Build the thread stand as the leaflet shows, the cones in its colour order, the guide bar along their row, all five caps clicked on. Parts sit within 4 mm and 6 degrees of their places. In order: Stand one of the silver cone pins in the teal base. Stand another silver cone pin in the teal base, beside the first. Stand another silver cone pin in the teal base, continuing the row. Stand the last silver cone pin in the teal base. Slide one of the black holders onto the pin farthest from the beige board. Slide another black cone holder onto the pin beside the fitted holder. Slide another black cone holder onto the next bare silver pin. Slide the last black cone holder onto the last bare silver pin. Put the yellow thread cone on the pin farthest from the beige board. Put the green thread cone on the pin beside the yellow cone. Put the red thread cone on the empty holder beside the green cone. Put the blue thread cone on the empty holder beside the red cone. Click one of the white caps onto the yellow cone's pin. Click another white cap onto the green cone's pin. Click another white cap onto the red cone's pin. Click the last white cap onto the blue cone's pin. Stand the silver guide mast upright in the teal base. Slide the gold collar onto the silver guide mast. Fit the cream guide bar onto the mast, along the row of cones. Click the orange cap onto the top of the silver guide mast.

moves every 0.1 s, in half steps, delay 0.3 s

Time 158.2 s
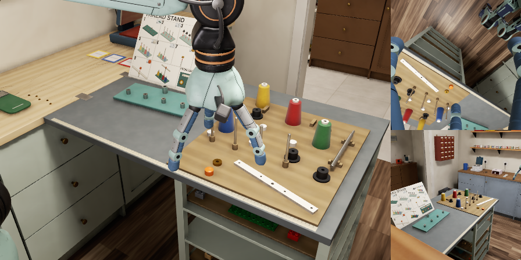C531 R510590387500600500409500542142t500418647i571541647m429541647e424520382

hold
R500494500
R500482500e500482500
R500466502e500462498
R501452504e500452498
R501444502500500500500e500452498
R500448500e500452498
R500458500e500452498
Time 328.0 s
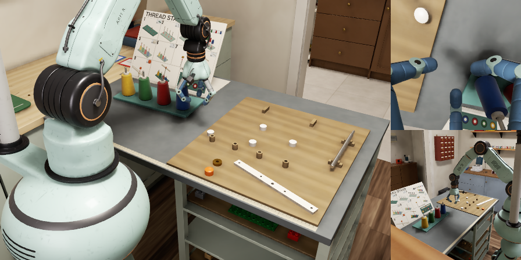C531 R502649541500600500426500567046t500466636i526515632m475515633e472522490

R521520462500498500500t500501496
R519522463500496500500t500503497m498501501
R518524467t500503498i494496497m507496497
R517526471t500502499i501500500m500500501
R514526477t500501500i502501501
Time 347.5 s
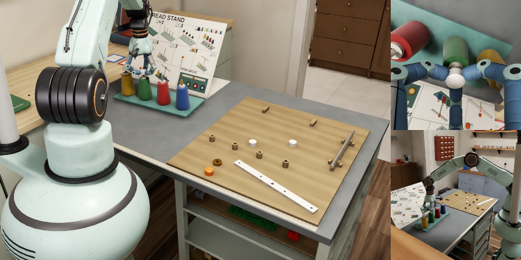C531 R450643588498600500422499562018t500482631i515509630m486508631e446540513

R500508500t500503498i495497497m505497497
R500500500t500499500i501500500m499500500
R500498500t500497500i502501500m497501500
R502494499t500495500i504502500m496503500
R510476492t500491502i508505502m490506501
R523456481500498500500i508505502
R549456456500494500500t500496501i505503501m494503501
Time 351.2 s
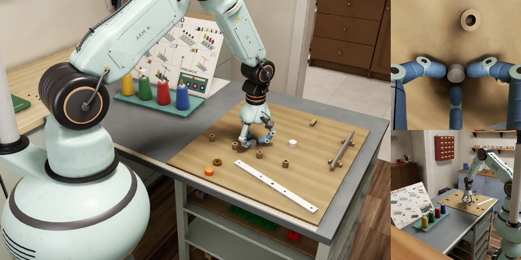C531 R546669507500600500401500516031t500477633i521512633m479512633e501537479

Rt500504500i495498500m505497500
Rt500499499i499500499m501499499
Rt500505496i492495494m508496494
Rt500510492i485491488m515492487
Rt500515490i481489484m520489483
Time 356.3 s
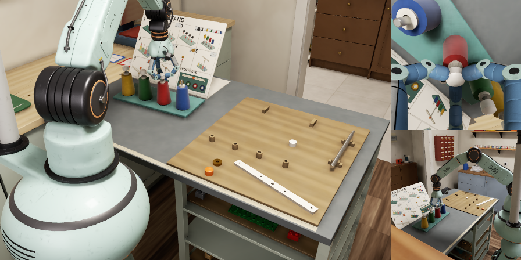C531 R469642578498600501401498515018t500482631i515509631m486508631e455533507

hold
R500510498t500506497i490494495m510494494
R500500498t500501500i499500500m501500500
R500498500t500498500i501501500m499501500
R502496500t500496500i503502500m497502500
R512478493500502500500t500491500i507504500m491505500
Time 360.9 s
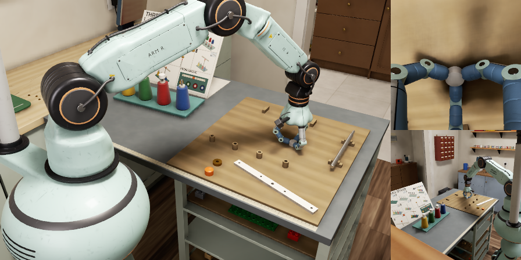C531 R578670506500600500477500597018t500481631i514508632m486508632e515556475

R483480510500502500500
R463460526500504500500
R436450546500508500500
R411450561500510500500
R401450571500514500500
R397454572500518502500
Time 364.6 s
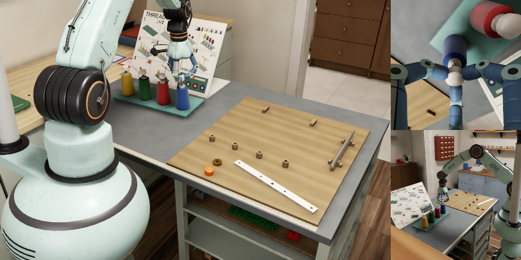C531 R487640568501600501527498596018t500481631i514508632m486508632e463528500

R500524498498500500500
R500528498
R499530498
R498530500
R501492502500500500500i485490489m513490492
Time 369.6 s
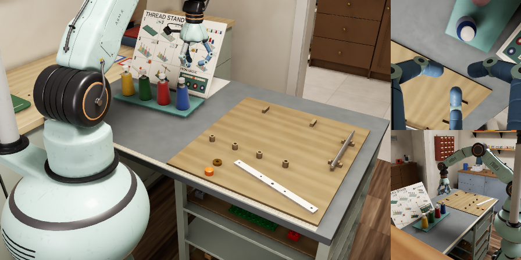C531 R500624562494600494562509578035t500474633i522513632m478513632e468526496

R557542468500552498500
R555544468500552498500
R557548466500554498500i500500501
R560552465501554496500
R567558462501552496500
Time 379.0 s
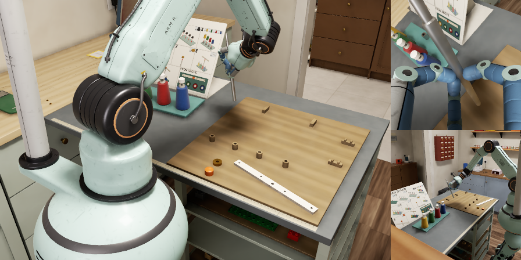C531 R525621557461559571574566486006t500492632i514510633m494501633e507521466

R398498574525462524500
R395502578523464526500i483485484m519494484
R396506576519468525500
R394510575515470522500
R396518574513474522500
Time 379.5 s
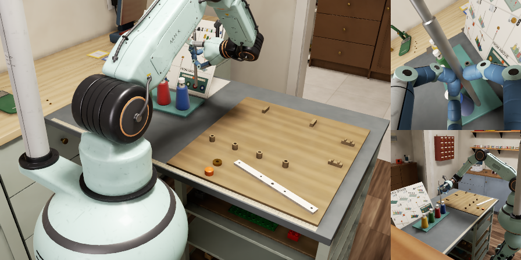C531 R495618577426530560556578530005t500492632i514510633m494501633e507539484

R401528571510478519500m519495484
R423540554507484514500
R449544535506490510500
R476528515
R493510503501500504500
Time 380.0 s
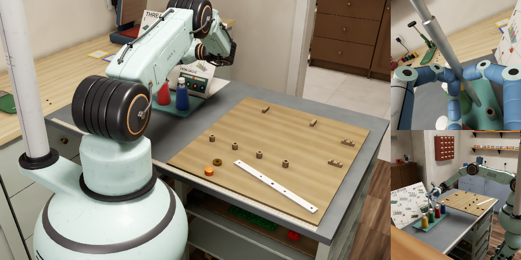C531 R467622596409509541531581550005t500492632i515510633m494501633e498567501

Rm519495485
hold
Ri483484484
Rm519496485
R502500500501500496500
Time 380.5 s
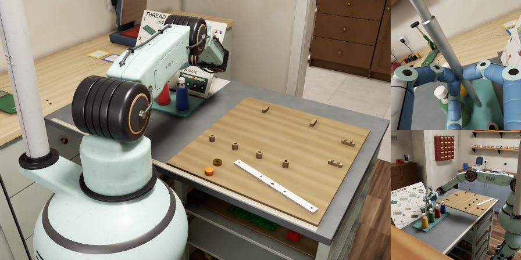C531 R462627599408505539526581552005t500492632i515510633m494501633e494580505

R502500500498500491500
R504498501496500489500
R502498500496500489500
R504498501496500489500i484484484
R502500500496500489500
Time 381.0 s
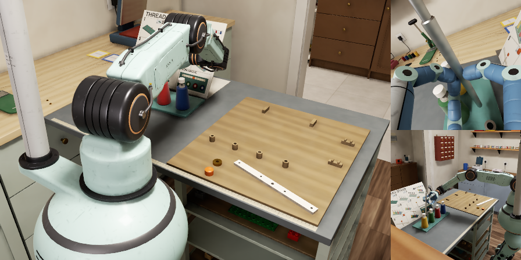C531 R463628599408509539529581551005t500492632i515510633m494501633e494578505

R502500500496500489500
R503498503496500489500
R504498501497500487500
R502500500497500487500
R502498500498500491500m519497485
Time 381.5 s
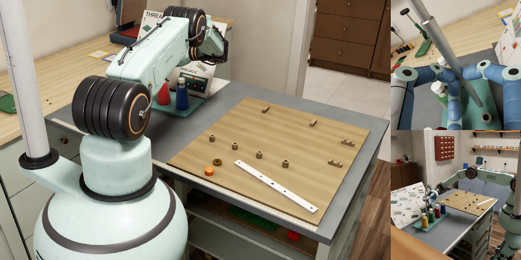C531 R463628599410520538538579549005t500492632i515510633m494501633e494574504

Ri484483484
R500500500
hold
hold
hold
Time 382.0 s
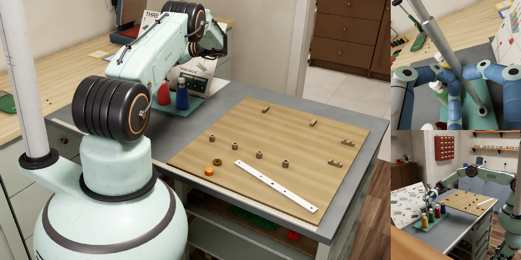C531 R464628599412527538544577547005t500492632i515510633m494501633e493570504

hold
R504498499
R509498498498500501500
R513498497
R513500499500500502500
R511500498500500502500m519497486
R511500498498500501500
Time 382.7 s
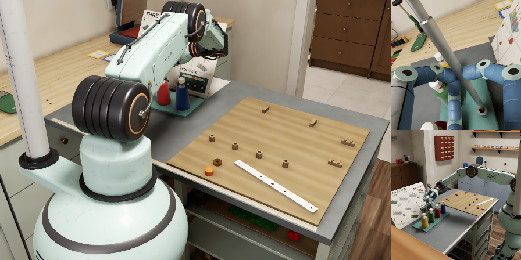C531 R465628599411527538543577547005t500492632i515510633m494501633e494571504

R504500499i484483483m519498486
R498506500
R496508499
R498508500
R496508499
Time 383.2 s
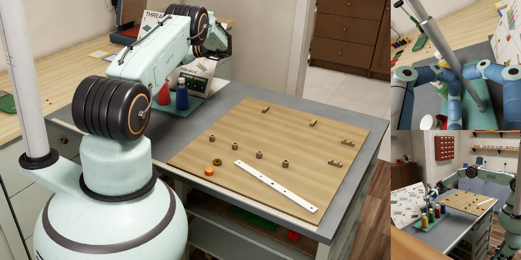C531 R468628599411526537542578545005t500492632i515510633m494501633e495572503

R496508499
R500510500
R502510500
R500500500
Ri483485484
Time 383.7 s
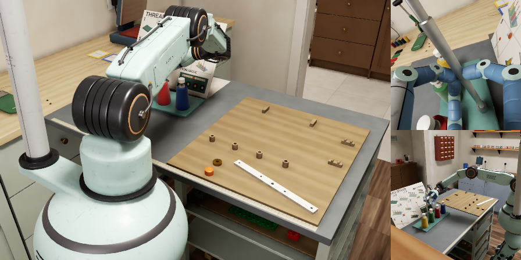C531 R466631599411526537542578546005t500492632i515509633m494501633e495573504

hold
R502498500
Ri482486484
hold
hold
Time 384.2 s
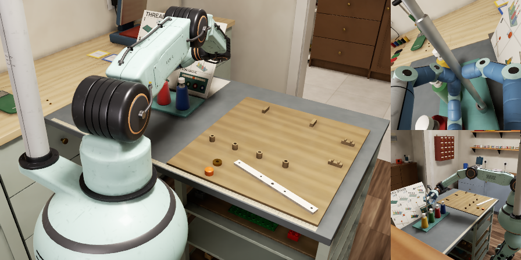C531 R466631599411526537542578545005t500492632i516507633m494501633e495574504

R500494500
R500488500
R492486500
R482486500
R483490502
hold
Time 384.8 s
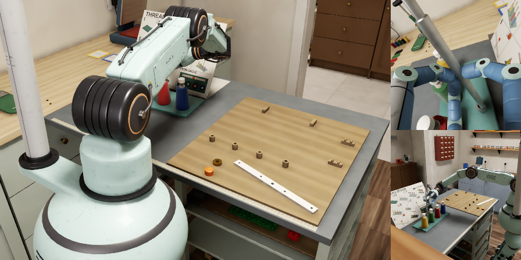C531 R467630599411526537542578545005t500492632i516507633m494501633e495573504

hold
hold
hold
R502500499500500502500
R504502499i482487484
R506504499500500502500
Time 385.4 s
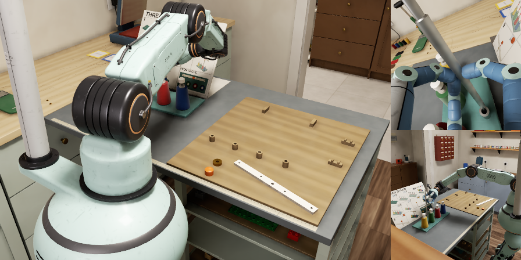C531 R464628599411526537542578545005t500492632i516507633m494501633e494571504

R509504498500500502500
R509504498500500502500
R506504499498500501500
R506504499498500501500
R509504498500500502500
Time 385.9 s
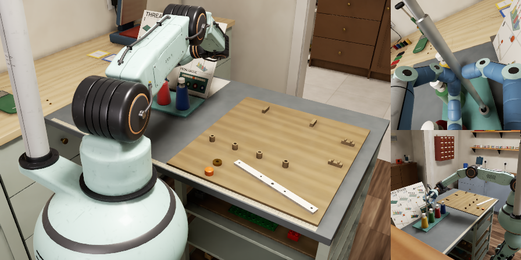C531 R465629599411525537541579545005t500492632i516508633m494501633e494573504

R506502499
hold
R498502500
R498504500
R500506500
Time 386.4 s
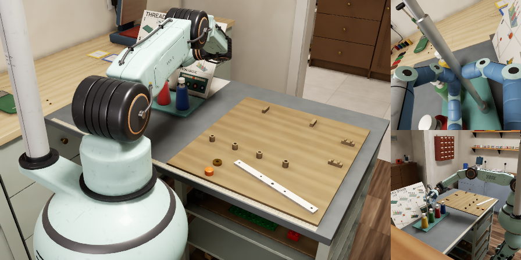C531 R467630599410524537540580544005t500492632i516508633m494501633e496575504

R500506500
R500506500i481487484
R500508500
R500512498
R500500500i481488484
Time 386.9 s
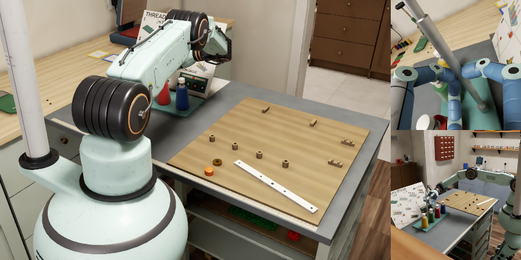C531 R467631599410524537540580544005t500492632i516508633m494501633e496576504

Ri481489485
hold
hold
hold
Rm519498485
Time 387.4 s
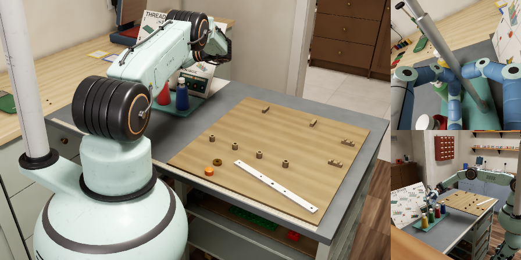C531 R467631599410524537540580544005t500492632i516507632m494501633e495576504

R500496500
R500490500
R494484499
R484484500i481489485
R479488501
R487496501
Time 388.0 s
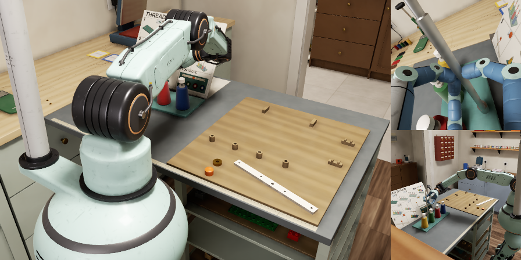C531 R467630599410524537540580544005t500492632i516507632m494501633e495576504

hold
hold
Rm519497485
R502500499
R506504499500500502500
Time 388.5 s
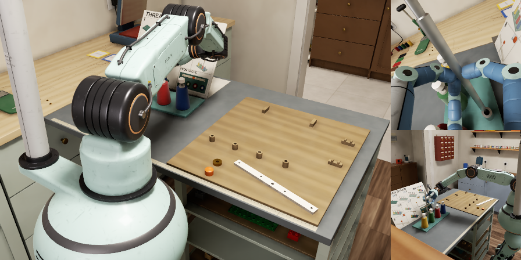C531 R464628599410524537540580544005t500492632i516507632m494501633e494572504

R508506500501500504500
R511506498i481490485
R511506498501500502500
R508506500503500503500
R506506499
hold
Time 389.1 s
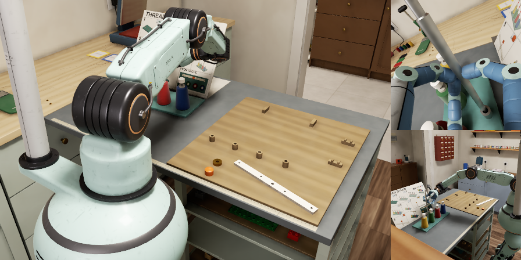C531 R465629599410522537538581545005t500492632i516508632m494501633e495575504

hold
R500502500
R500506500
R500506500
R500506500
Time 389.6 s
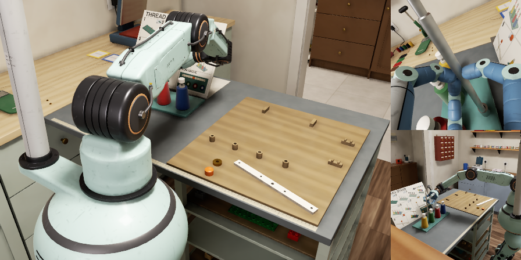C531 R467630599410521537537581546005t500492632i516508632m494501633e496577504

R500500500i481490486
hold
hold
hold
hold
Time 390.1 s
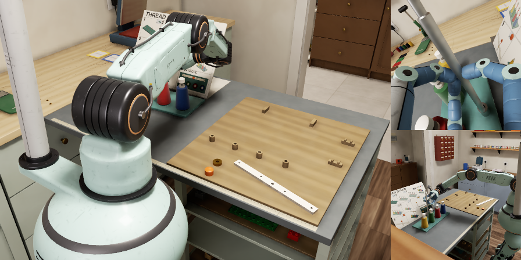C531 R467631599410521537537581546005t500492632i516508632m494501633e496578504

hold
R500498500
R500492500
R498486501
R487486501
R479488501
R484492500m519496484
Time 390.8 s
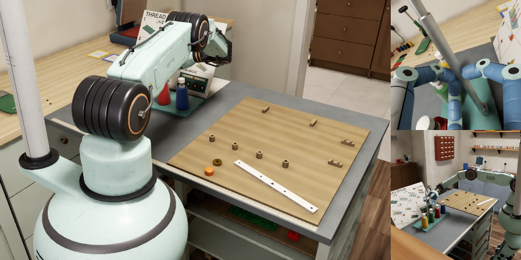C531 R467630599410521537537581546005t500492632i516508632m494501633e496577504

hold
hold
hold
R502500500
R504502501
R508504500502500500500
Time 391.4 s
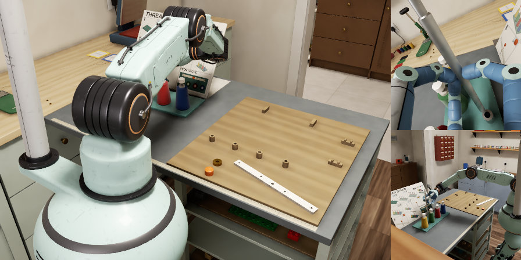C531 R464628599410521537537581546005t500492632i516508632m494501633e494574504

R509504498i480491486
R508504500501500502500
R506504499
R506506499502500500500i481490486
R508504500
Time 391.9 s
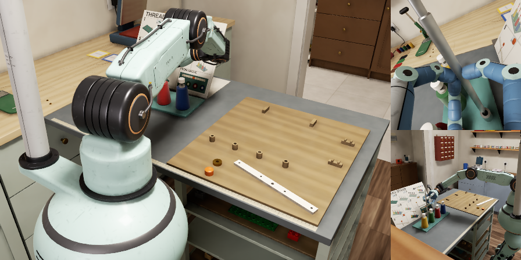C531 R465629599409520537537580547005t500492632i515508632m494501633e495576504

R506504499
hold
hold
R500502500
R500504500
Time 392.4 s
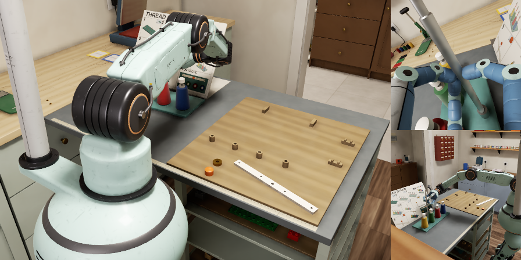C531 R467630599409519538536580547005t500492632i515508632m494501633e496578504

R500506500
R500506500
R500510500
R500500500
hold
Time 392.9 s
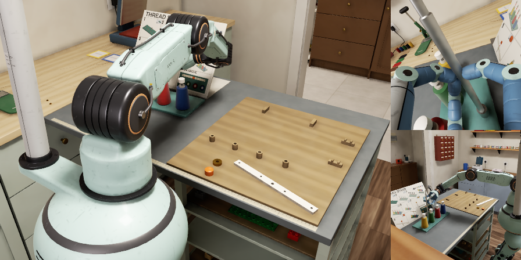C531 R467631599409519538536580547005t500492632i515508632m494501633e496579504

hold
hold
hold
Ri481491486
R500498500
R500492500
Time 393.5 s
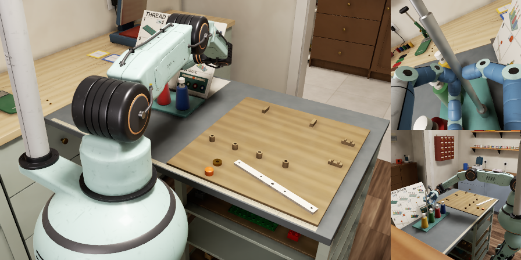C531 R467631599409519538536580547005t500492632i515508632m494501633e496579504

R496486501
R485484501
R479488501
R485494503m520495483
hold
hold
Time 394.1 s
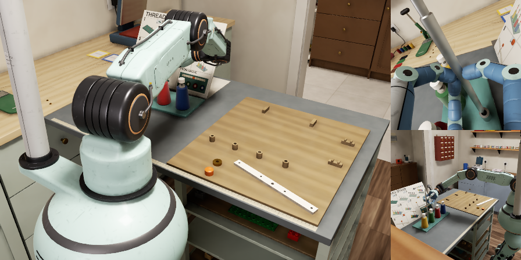C531 R465629599409519538536580547005t500493632i515509632m494501633e495576504

hold
R502500499
R504502499502500500500
R509504498
R511506498502500500500
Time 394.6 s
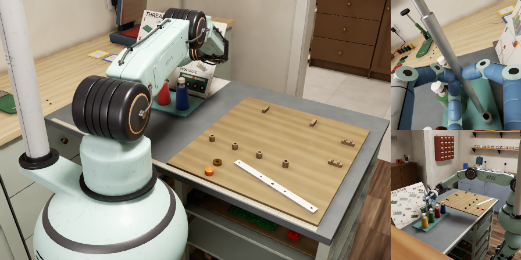C531 R464628600409519538536580547005t500493632i515509632m494501633e494575504

R511506498502500500500
R509506498502500500500
R507504497502500500500i481490487
R504502499502500500500
hold
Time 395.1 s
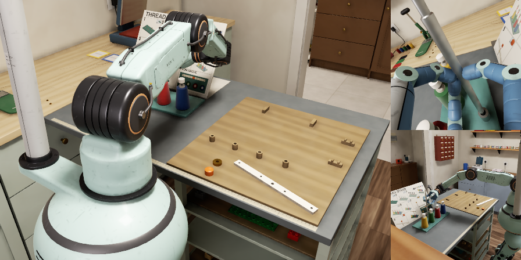C531 R466630599409518538536580549005t500493632i515509632m494501633e495577504

R500502500
R500504500
R500506500
R500506500
R498508500
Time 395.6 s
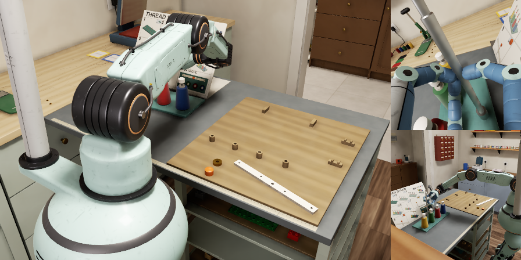C531 R467631599409517538536579549005t500493632i515509632m494501633e496578504

R500500500i481491487
Rm518492484
hold
hold
hold
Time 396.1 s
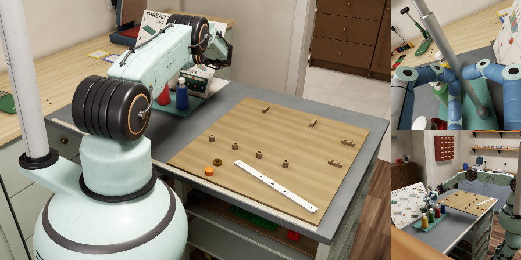C531 R467631599409517538536579549005t500492632i515509632m494501633e496579504

hold
R500492500
R498486500
R487484501
R477488503
R483492502
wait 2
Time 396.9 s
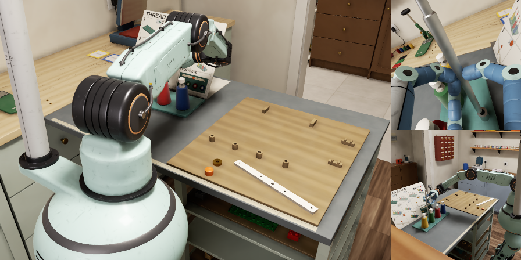C531 R465629599409517538536579549005t500492632i515509632m494501633e495576504

hold
hold
hold
R504502499502500499500
R509504498
R509506498
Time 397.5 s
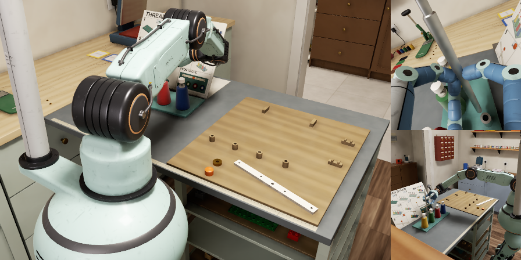C531 R464628599409517538536579549005t500492632i515509632m494501633e494575504

R508506500500500498500
R508504500
R506504499502500499500
R507504497
R506502499
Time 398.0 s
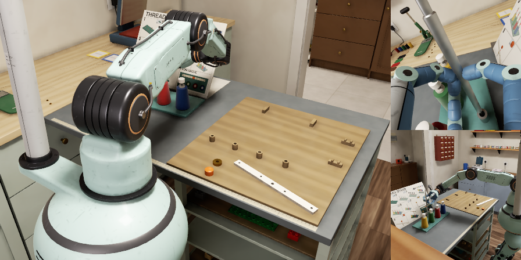C531 R466629599409518538537578550005t500492632i515509632m494501633e495576504

hold
R500502500
R500504500
R500504500
R500504500
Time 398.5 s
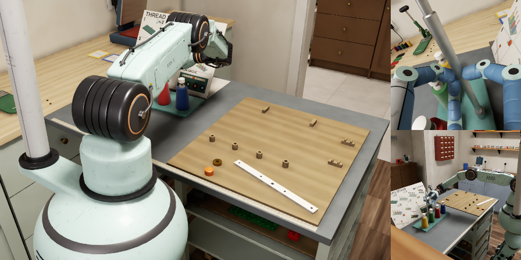C531 R467630599409518538537578551005t500492632i515509632m494501633e496578504

R500506500
R500510500
R500500500
R500498500
hold
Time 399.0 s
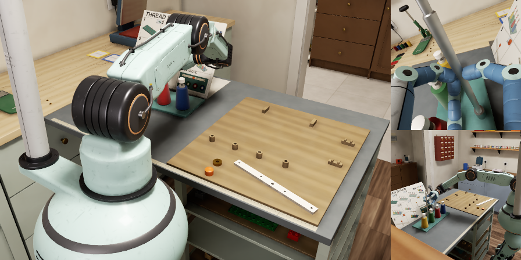C531 R467631599409518538537577551005t500492632i515509632m494501633e496579504

hold
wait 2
R500492500
R498486500
R487484501
R479488503
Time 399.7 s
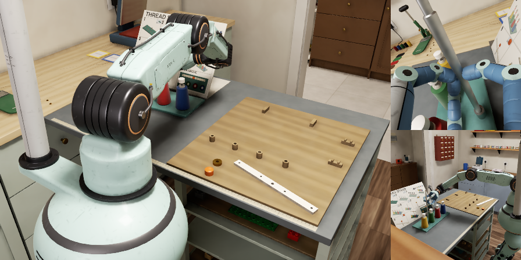C531 R467631599409518538537578551005t500492632i515509632m494501633e496578504

R483494502
hold
hold
hold
hold
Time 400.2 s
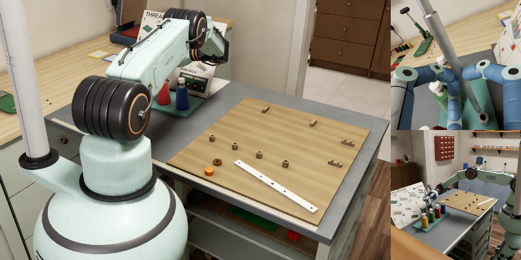C531 R464628600409518538537578551005t500492632i515509632m494501633e494575504

R504500499
R506502499502500499500
R508504500
R509506498
R507506497
